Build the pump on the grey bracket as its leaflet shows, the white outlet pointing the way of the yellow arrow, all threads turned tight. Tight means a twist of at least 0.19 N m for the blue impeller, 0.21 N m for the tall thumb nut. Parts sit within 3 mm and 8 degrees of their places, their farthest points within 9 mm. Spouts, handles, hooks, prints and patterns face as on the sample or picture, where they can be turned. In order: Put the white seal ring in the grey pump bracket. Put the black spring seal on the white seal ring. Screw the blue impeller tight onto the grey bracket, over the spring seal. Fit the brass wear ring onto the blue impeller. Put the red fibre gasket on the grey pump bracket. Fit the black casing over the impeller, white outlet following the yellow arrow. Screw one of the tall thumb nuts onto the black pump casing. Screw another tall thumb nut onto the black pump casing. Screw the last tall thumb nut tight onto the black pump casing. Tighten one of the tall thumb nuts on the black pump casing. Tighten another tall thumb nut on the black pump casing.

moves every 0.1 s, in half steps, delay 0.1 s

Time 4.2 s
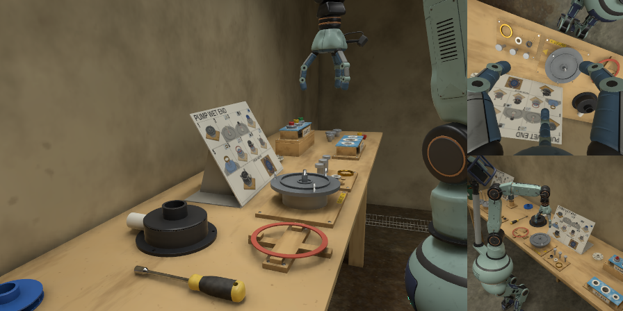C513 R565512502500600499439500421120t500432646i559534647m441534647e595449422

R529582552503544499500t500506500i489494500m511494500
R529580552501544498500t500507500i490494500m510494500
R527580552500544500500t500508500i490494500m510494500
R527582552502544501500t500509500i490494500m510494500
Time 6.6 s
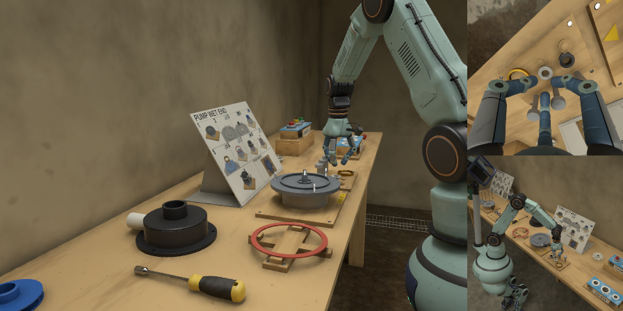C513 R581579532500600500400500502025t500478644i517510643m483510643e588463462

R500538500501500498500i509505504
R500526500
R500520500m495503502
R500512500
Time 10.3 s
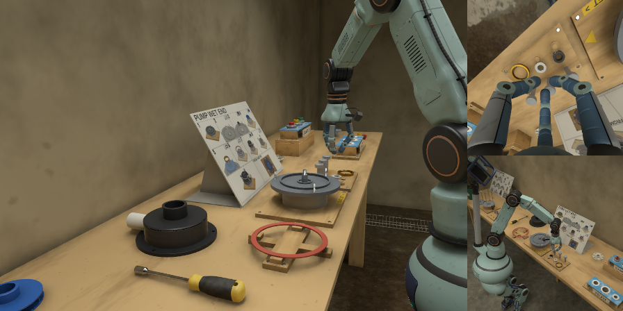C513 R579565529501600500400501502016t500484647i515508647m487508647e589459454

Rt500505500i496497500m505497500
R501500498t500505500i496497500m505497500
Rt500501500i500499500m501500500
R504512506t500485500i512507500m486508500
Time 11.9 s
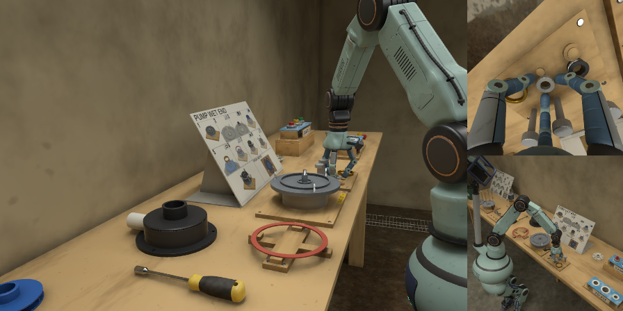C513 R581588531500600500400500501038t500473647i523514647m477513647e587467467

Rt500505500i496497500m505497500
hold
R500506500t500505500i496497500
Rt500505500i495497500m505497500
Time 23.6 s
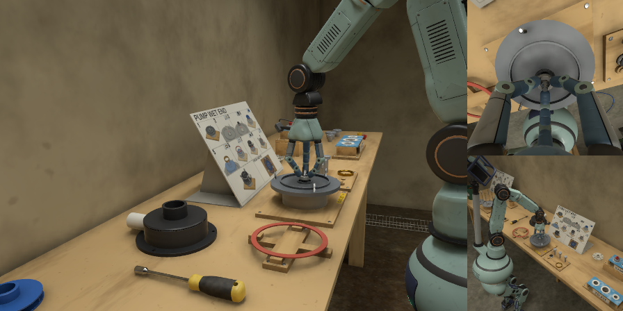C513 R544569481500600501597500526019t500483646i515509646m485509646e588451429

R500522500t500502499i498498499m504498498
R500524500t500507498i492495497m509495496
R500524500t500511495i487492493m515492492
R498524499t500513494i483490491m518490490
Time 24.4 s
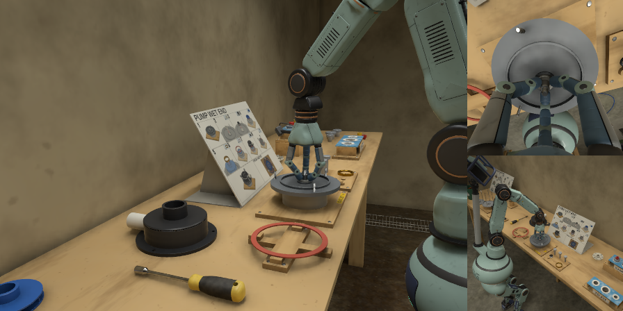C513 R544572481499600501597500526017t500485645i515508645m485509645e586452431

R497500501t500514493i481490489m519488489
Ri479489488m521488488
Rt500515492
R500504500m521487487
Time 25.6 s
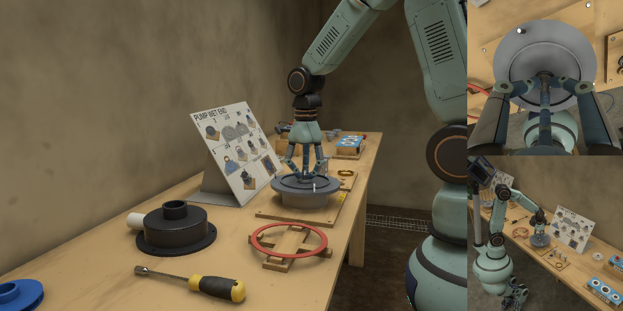C513 R544570481500600500597500526022t500480645i516509645m484509645e587451430

R516450519500474500500t500497500
R532468539500468500500
R546484562500460500500
R558496575500454500500
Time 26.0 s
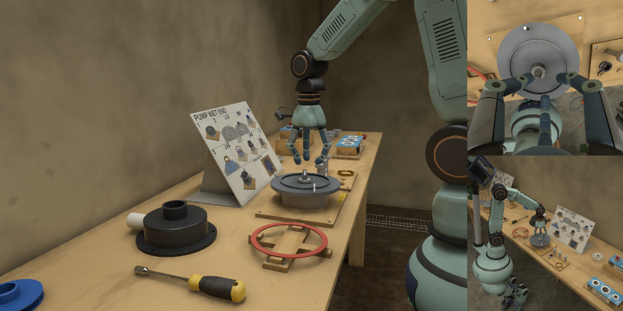C513 R548560485499600500590500544043t500470646i525515647m474515646e591450426

R566502582501450498500
R568502583501448498500
R567502585501446498500
R565508584503446499500
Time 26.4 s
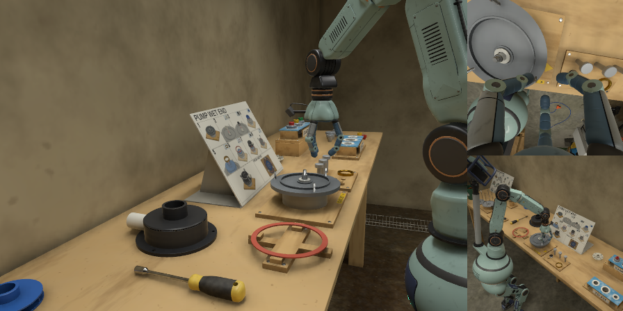C513 R561560502499600499569501573043t500471646i526515647m474515646e589452433

R559524573503452499500
R546538557501464498500
R525542534501480498500
R509540514503492499500
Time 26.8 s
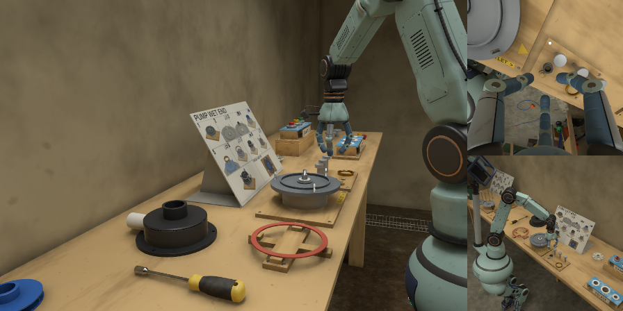C513 R574564518499600499540501592043t500471646i526515647m474515646e589455446

R501524503
R501508498
R501500498500500500500
hold
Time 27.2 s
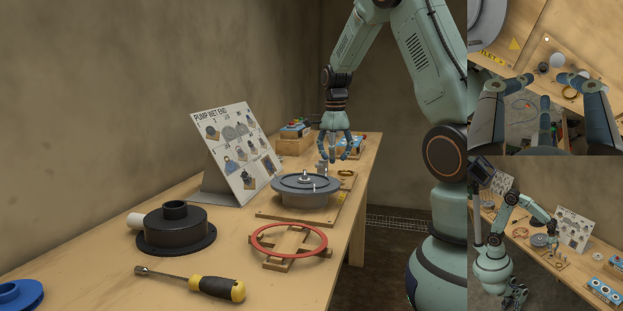C513 R575570520500600500537500593043t500471646i526515647m474515646e588457450

hold
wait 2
R499518502
R499538502
R499556502
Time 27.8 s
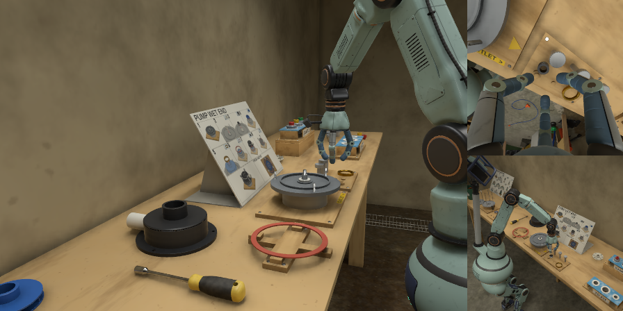C513 R575571520500600500537500593043t500471646i526515647m474515646e588457450

R500562500
R500554500
R500538500
R502526501
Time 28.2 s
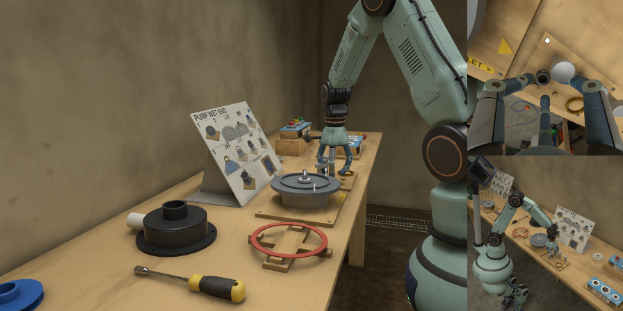C513 R575583520500600500537501593043t500471646i526515647m474515646e586461457

R501518503
R503510508
R506504513
R504500510
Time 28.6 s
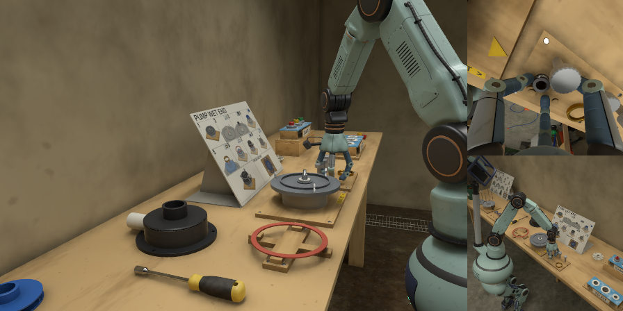C513 R575587521500600500537500593043t500471646i526515647m474515646e585463460

R501500503
R497500492
R494502487
hold
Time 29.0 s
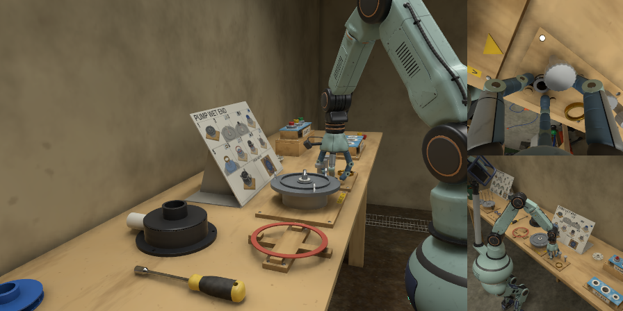C513 R575587521500600500537500593043t500471646i526515647m474515646e585463461

R499500497
hold
hold
hold
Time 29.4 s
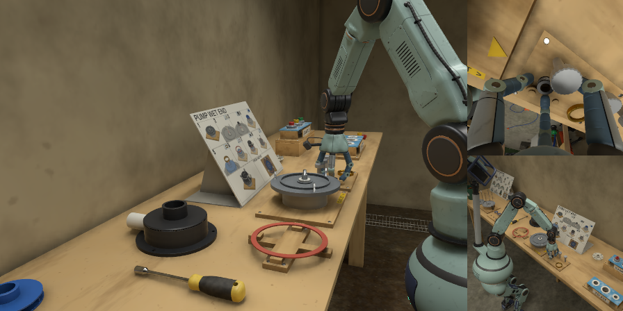C513 R575587520500600500537500593043t500471646i526515647m474515646e585463460

hold
hold
Rt500504500i496497500m504498500
hold
Rt500504500i495497500
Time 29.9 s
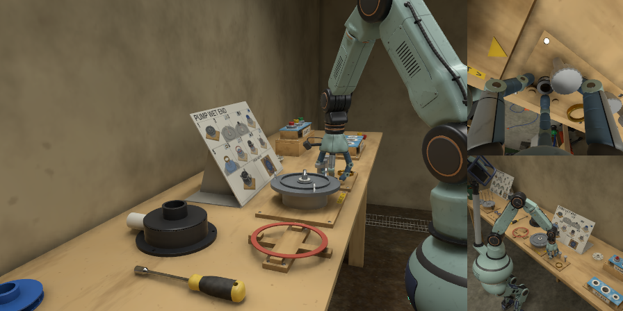C513 R575587520500600500537500593039t500473646i524514647m476514646e585463460

Rt500504500i495498500m504498500
Rt500504500i495498500m504498500
Rt500504500i495497500m504498500
Rt500504500i495497500m504498500
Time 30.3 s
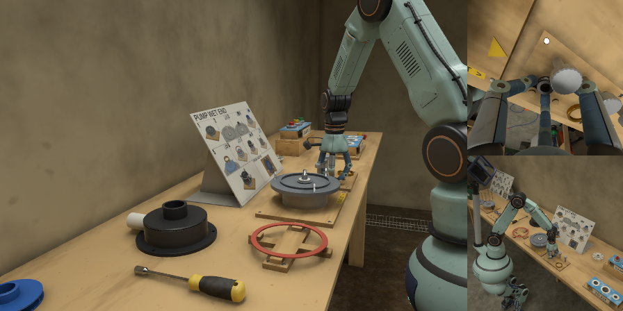C513 R575587520500600500537500593028t500478646i518511647m480512646e585463460

Rt500504500i499499499m501499500
Rt500504498i493496496m506496497
Rt500513494i481489489m518489490
Rt500522488i471484480m528484481
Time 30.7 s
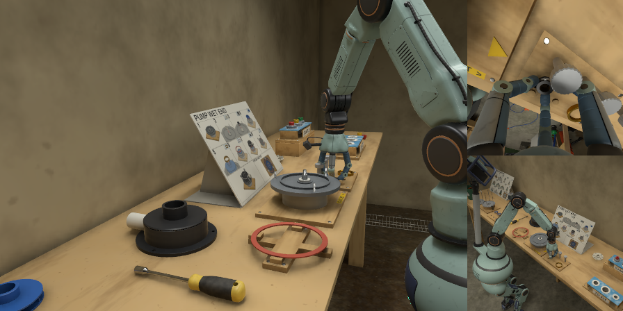C513 R575587520500600500537500593025t500480646i517510646m482511646e585463460

Rt500524486i470483478m530483479
Rt500523487i471484479
hold
hold
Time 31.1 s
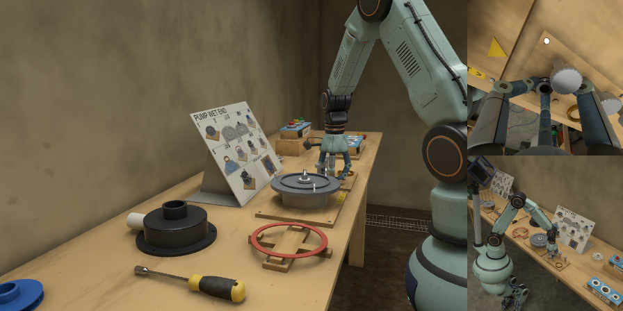C513 R575587520500600500537500593022t500481645i516508646m483511646e585463460

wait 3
R500494500
R500486500i470485480
R500470500
R500456500
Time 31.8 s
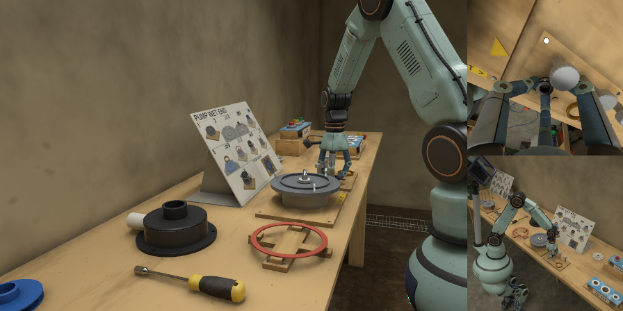C513 R575585520500600500537500593022t500481645i515508646m482511646e585462459

R498434499
R495414496
R484412481
R472422463
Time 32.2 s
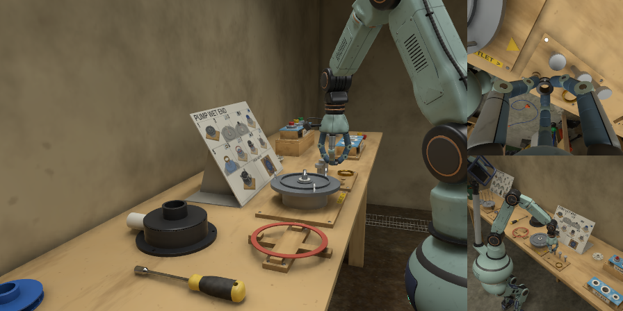C513 R574570520500600500537500593022t500481645i515509646m482511646e588458451

R454446443
R441470427
R435490420
R433498419i470486479m529482479
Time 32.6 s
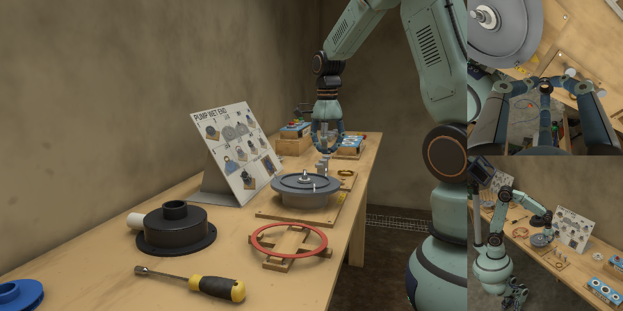C513 R564560506500600501537500593022t500481645i515509646m482511646e589453437

R435500420
R437500421
R445504428
R451508439
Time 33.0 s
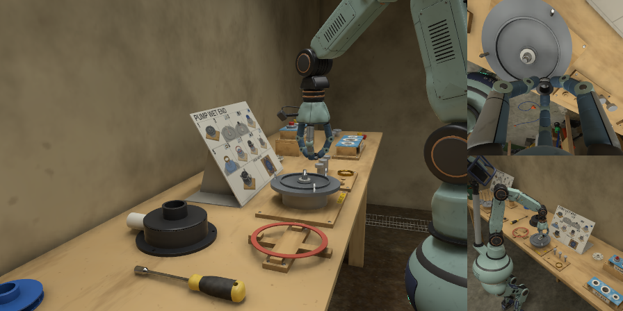C513 R550559489500600501537499593022t500481645i515509646m482510646e590450428

R465512458
R481514477
R493510491
hold
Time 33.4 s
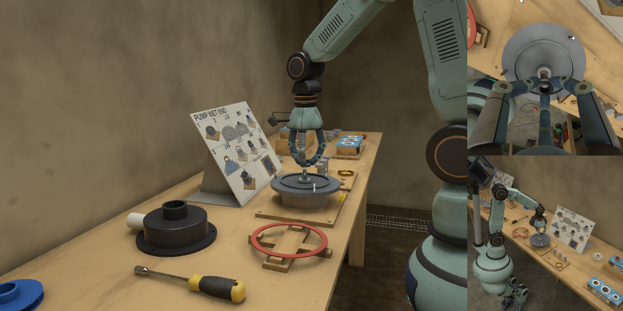C513 R544562481500600500537500593022t500481645i515509646m482510646e591450426

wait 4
Rm530483479
hold
hold
R498506499
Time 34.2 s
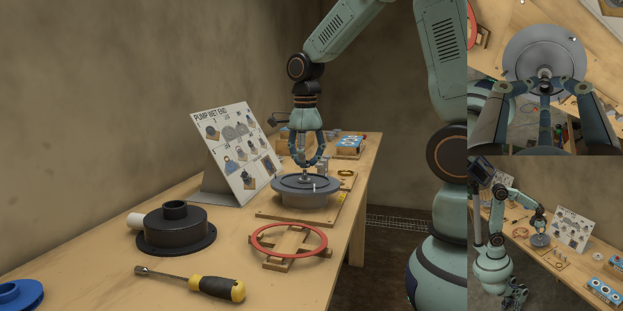C513 R544562481500600500537500593022t500482645i515509646m482510646e590450426

R497514501
R497516501
R500516500
R501516498
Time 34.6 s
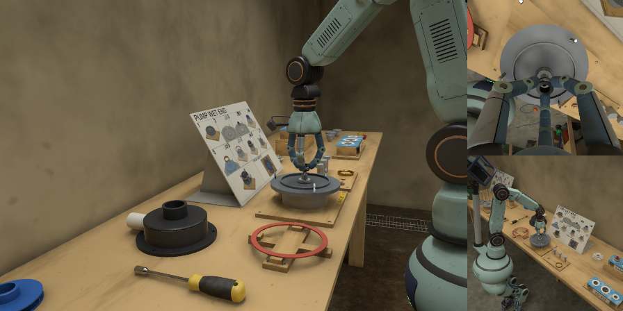C513 R543565481500600500537500593022t500482645i515509646m482510646e589451428

R500516500500496500500
R500512500500472500500
R501506498500446500500
R501504498501432498500
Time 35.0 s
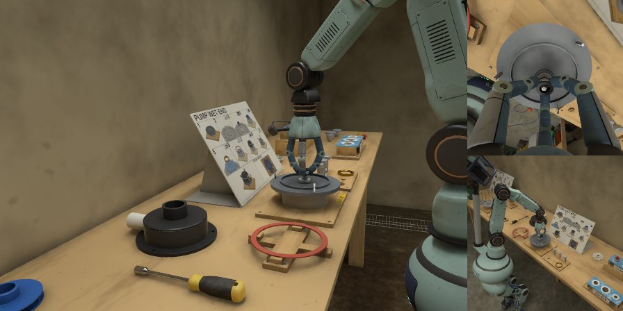C513 R543568481500600500523500597022t500482645i515509646m482510646e588451429

R500506500501430498500i471486480m531484479
R500506500500432500500
R500506500500432500500
R500506500500430500500
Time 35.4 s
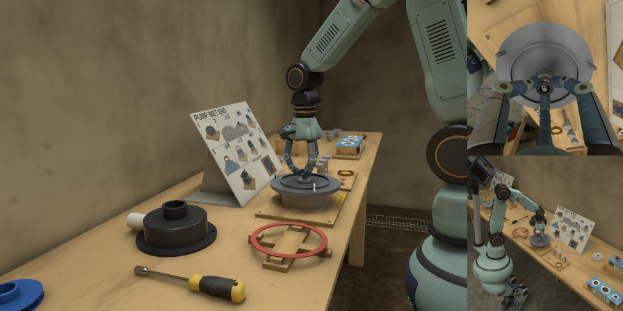C513 R543568481500600500478500598022t500482645i515509646m482510646e588451429

R501506498500430500500
R500506500500430500500
R500508500500430500500
R500508500500430500500
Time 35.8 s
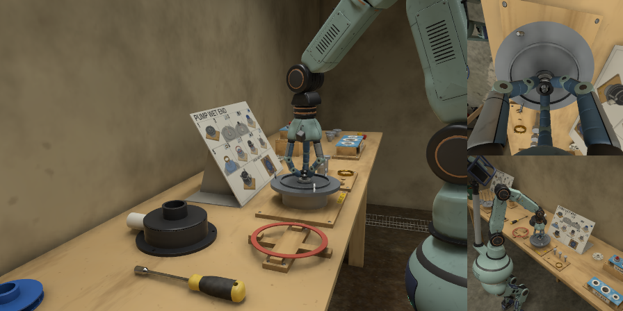C513 R544569481500600500428500569022t500482645i515510646m482510646e587451429

R502508501500430500500
R502508501500432500500
R500508500500430500500
R500508500500430500500
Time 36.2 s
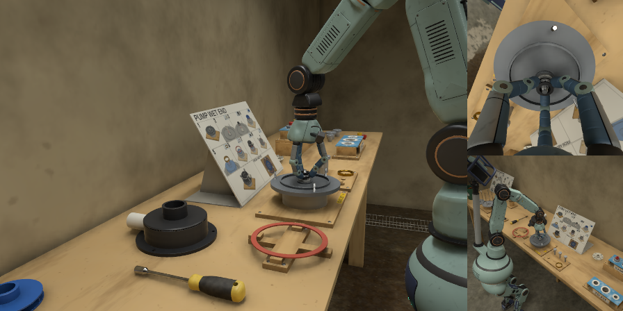C513 R544570481500600500403500524022t500482645i515510646m482510646e587451430

R502510501500430500500
R502510501500430500500
R502510501500430500500
R500510500500430500500t499521488i472484480m532485478
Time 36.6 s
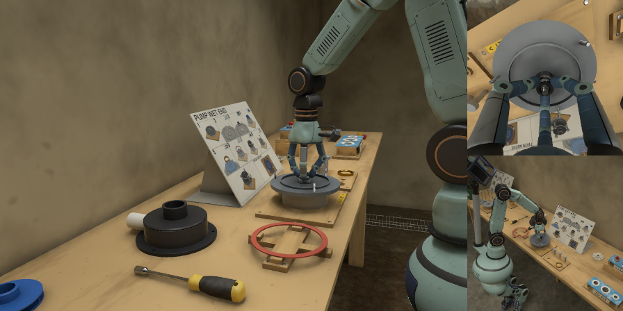C513 R544571481499600500404500472022t500482645i515510646m482510646e587452430

R500508500501430498500
R500510500501430498500
R502512501500434500500t499521489i474480481m534490479
R502510501500460500500t499521489i476478481m535493479
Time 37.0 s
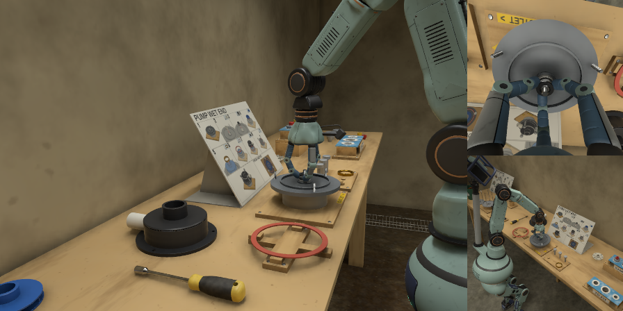C513 R544572481500600500431500428022t500482645i511515645m480505645e587452430

Rt499521489i478475482
Rt499521489i479474482m536493479
Rt499521489m536493479
Rt499516492i481482487m527491485
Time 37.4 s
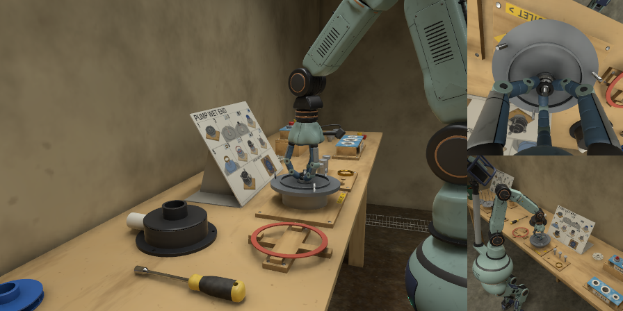C513 R544572481499600500440500420022t500482645i511514645m481508645e587452430

R500508500t500506498i493493497m509497497
R500506500t500499500i500501500m498498500
R500502500t500497500i502502500m497500500
R500496500t500495500i504503500m496501500
R500478500500500500500t500487500i515504500m490507500
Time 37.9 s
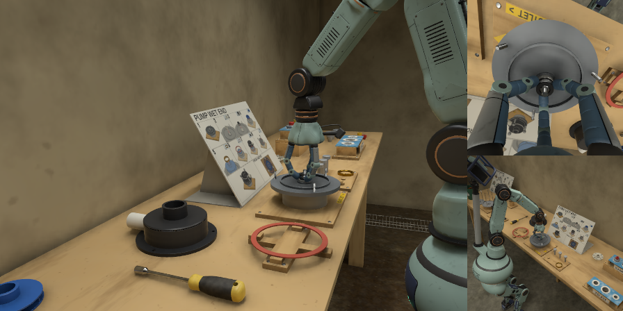C513 R544572481500600500440500420026t500479645i513516646m479509646e587452430

R500460500t500488501i515502501m491508501
R500444500t500492501i511500501m495506501
R500434500i505499501
R500446500
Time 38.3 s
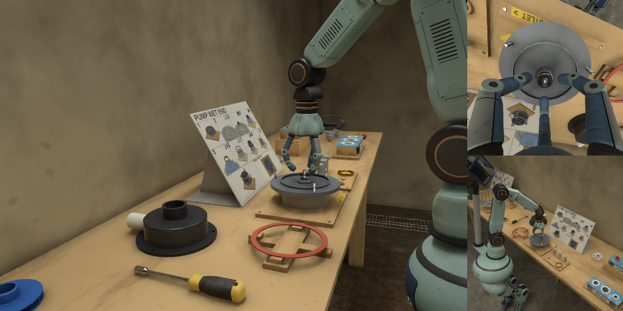C513 R544564481499600500440500420050t500467646i527518646m470516646e590450427

R500462500
R500482500
hold
R500500500
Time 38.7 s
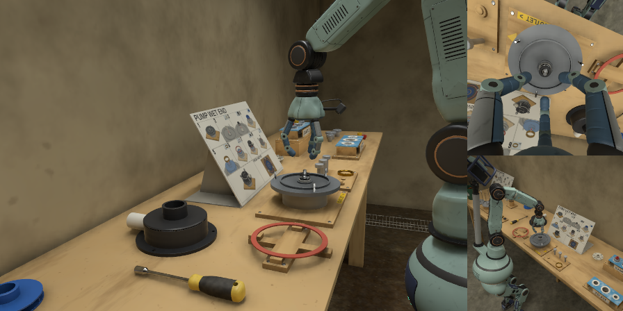C513 R544555481499600500440500420051t500466646i528517647m470516647e594449423

hold
hold
B500502500
B500505500
B501508500
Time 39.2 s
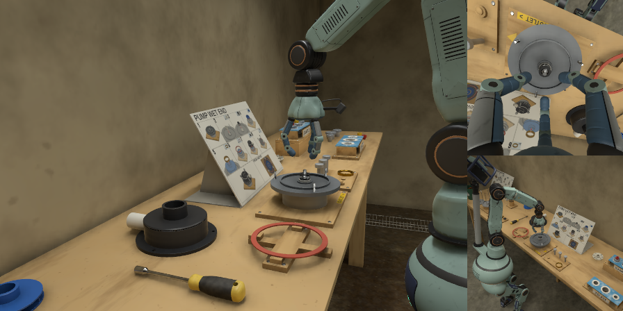C513 R544555481500600500440500420051t500466646i528517647m470516647e594449423

B501511500
B501515500
B501519500
B502522500
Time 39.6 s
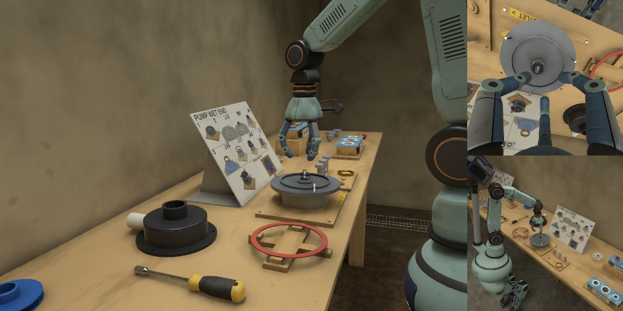C513 R542555476500600500440500420051t500466646i528517647m470516647e591449419

B502524500
B502526500
B502528500
B502531500
